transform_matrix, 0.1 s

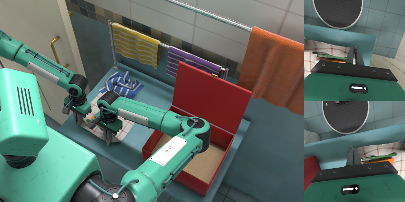R 397 67 57, -25 0 -97, 0 100 0, 2. L 395 226 58, -25 1 -97, 0 100 1, 8. Base. Camera -87 -480 1328, 48 31 -82, 53 -85 -1
right matrix: -0.969 0.002 -0.248 0.397 0.002 1.000 0.000 0.067 0.248 0.000 -0.969 0.057; gripper: 0.002
left matrix: -0.968 -0.002 -0.249 0.395 -0.004 1.000 0.007 0.226 0.249 0.008 -0.968 0.058; gripper: 0.008
base: 0.000 0.000 0.000

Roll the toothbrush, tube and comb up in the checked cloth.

right matrix: -0.947 0.003 -0.322 0.407 0.003 1.000 -0.002 0.065 0.322 -0.003 -0.947 0.063; gripper: 0.000
left matrix: -0.948 0.004 -0.318 0.404 0.000 1.000 0.012 0.228 0.318 0.011 -0.948 0.063; gripper: 0.007
